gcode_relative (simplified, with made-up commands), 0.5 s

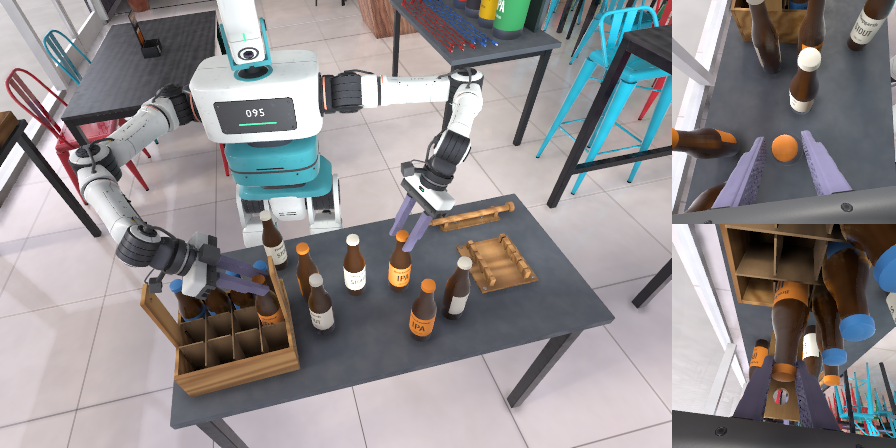R 550 29 250, -14 70 -70, -98 -19 0, 29. L 408 356 208, 18 -38 -91, -90 -44 1, 48. Base. Camera 1031 239 936, -68 -5 -73, 1 100 -7

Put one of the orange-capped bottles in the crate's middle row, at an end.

T1 G91 G1 X-0.5 Y0.4 Z-28.6 A0.0 B0.0 C0.0 S0.0
T2 G91 G1 X-0.1 Y0.0 Z-0.7
